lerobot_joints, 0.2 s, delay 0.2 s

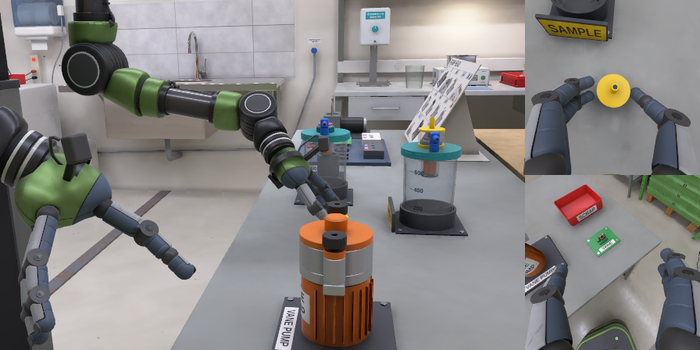R joints 20 -20 112 50 -58 56, 495 -295 129, 69 -24 -68, -33 -94 0, 126, tips 0 -75 146, 12 74 147, -12 74 147. L joints 11 -11 91 51 -51 57, 532 247 32, 62 17 -77, 26 -96 0, 50, tips 0 33 145, 12 -33 146, -12 -33 146. Torso joints 811. Base. Camera 810 -653 351, -41 88 -25, 91 41 -2
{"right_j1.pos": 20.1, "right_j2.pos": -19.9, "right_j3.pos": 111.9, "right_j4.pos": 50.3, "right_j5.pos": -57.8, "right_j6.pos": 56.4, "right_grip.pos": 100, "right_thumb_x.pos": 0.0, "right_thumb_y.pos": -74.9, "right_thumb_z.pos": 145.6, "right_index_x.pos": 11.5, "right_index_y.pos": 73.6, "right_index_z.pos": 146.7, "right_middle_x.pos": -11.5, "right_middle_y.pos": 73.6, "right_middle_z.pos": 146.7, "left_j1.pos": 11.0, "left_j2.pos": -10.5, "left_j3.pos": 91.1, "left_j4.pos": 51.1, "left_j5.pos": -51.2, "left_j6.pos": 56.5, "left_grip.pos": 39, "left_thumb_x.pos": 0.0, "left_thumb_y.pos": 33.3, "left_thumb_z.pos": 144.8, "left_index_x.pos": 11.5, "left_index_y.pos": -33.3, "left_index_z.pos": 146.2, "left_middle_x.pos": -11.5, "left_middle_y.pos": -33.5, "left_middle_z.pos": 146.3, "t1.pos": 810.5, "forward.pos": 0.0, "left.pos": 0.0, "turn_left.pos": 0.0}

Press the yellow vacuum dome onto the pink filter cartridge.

{"right_j1.pos": 20.1, "right_j2.pos": -19.9, "right_j3.pos": 111.9, "right_j4.pos": 50.3, "right_j5.pos": -57.8, "right_j6.pos": 56.4, "right_grip.pos": 100, "right_thumb_x.pos": 0.0, "right_thumb_y.pos": -74.8, "right_thumb_z.pos": 145.6, "right_index_x.pos": 11.5, "right_index_y.pos": 73.6, "right_index_z.pos": 146.8, "right_middle_x.pos": -11.5, "right_middle_y.pos": 73.6, "right_middle_z.pos": 146.8, "left_j1.pos": 11.0, "left_j2.pos": -10.5, "left_j3.pos": 90.9, "left_j4.pos": 51.1, "left_j5.pos": -51.2, "left_j6.pos": 56.5, "left_grip.pos": 33, "left_thumb_x.pos": 0.0, "left_thumb_y.pos": 29.7, "left_thumb_z.pos": 145.6, "left_index_x.pos": 11.5, "left_index_y.pos": -29.5, "left_index_z.pos": 147.0, "left_middle_x.pos": -11.5, "left_middle_y.pos": -29.8, "left_middle_z.pos": 147.1, "t1.pos": 810.5, "forward.pos": 0.0, "left.pos": -0.1, "turn_left.pos": 0.0}
